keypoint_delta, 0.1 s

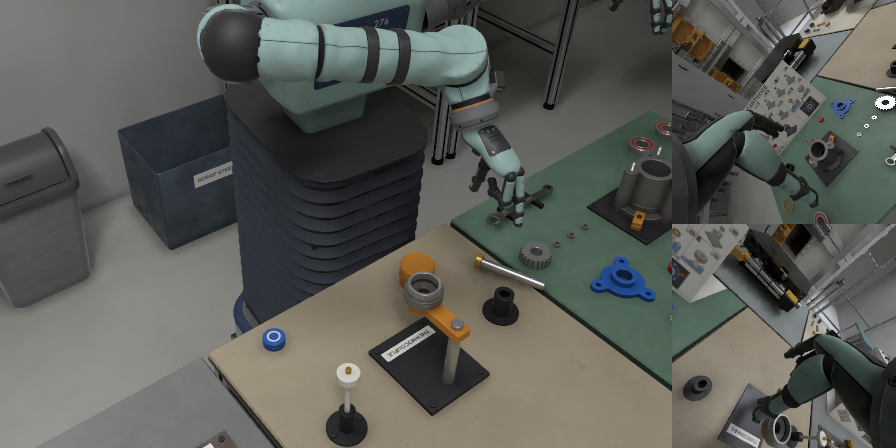R 227 662 810, 0 100 0, 52 0 -85, 52, tips 13 -4 105, 15 86 105, 5 35 64. L 518 575 1203, 0 100 0, -52 0 85, 81, tips 13 10 103, 18 -89 104, 3 -90 105. Base. Camera 925, 1 66 75, 100 -1 0

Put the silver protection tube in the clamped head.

R500500500495500508505500492t499493498i498503499m500502498 L500500500
